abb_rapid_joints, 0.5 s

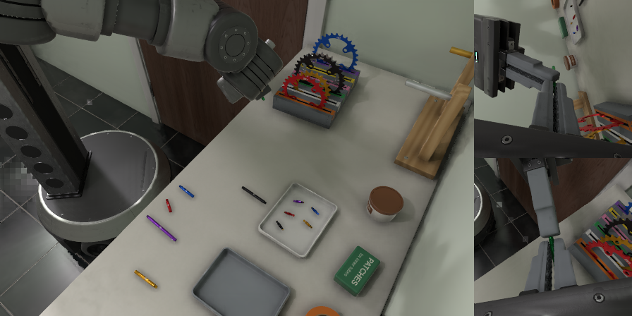R joints 93 52 -122 77 -29 45 -167, 584 -331 135, 7 73 -69, 85 32 42, 5. L joints 51 -10 -80 61 0 -7 113, 575 -301 134, 42 -89 -17, 33 33 -88, 3. Torso joints 761. Camera 527 -906 594, 3 63 -78, 100 -8 -3
T_ROB_R: MoveAbsJ [93.4,52.1,-121.5,77.2,-29.1,45.2,-167.2], vmax, fine, tool0;
T_ROB_R: g_MoveTo 5.3;
T_ROB_L: MoveAbsJ [50.9,-10.1,-80.1,61.0,-0.5,-7.0,112.8], vmax, fine, tool0;
T_ROB_L: g_MoveTo 3.1;
Set_torso [761.1];

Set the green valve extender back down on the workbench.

T_ROB_R: MoveAbsJ [93.3,52.1,-121.4,77.3,-29.0,45.0,-167.1], vmax, fine, tool0;
T_ROB_R: g_MoveTo 0.0;
T_ROB_L: MoveAbsJ [62.8,-10.8,-105.8,59.6,15.2,-7.8,68.5], vmax, fine, tool0;
T_ROB_L: g_MoveTo 0.1;
